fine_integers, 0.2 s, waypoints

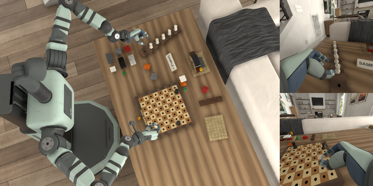R 531 -96 84, 26 72 -65, 94 -34 1, 4, tips 13 28 104, 13 53 105, 5 38 52, -8 36 48. L 507 398 77, 59 -33 -74, -50 -87 -1, 18, tips 13 -18 104, 13 -60 106, 6 -37 63, -9 -34 55. Base. Camera 595 -526 1868, -7 32 -94, 99 -5 -9
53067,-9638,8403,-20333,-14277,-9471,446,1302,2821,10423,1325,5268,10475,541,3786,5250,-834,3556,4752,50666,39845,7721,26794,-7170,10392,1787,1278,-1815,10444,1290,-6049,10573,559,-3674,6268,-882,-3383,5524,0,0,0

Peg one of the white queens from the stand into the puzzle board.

53089,-9629,8072,-20328,-14285,-9478,0,1389,3799,10121,1468,4266,10175,538,3737,5324,-831,3520,4783,50671,39845,7727,26795,-7171,10397,1771,1309,-1764,10447,1283,-6031,10573,558,-3642,6228,-884,-3383,5534,-27,17,0
